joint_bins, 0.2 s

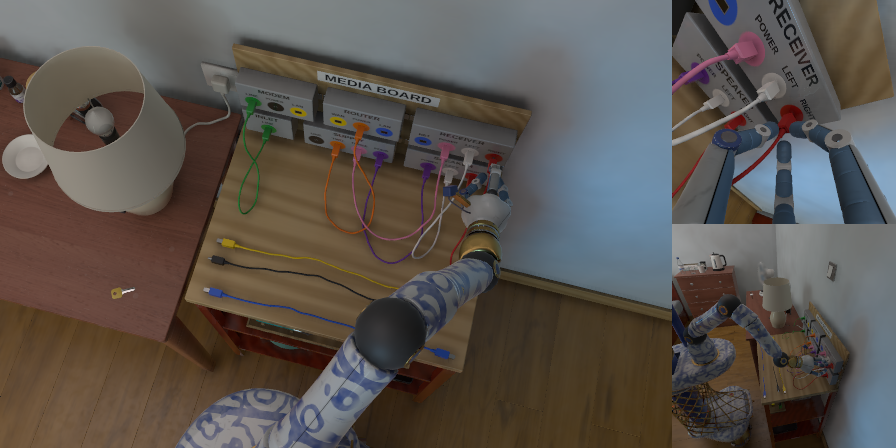R joints 34 47 -5 95 -51 -38 95, 679 -336 951, 90 -12 -41, 8 -89 45, 16, tips 0 -16 146, 14 8 146, -14 8 147. Torso joints 523. Base. Camera 92 -105 2248, 33 4 -94, 12 -99 0

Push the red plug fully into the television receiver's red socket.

128 129 128 127 126 127 127 15 128 131 128 126 127 128 130 127 128 128 128 128 128
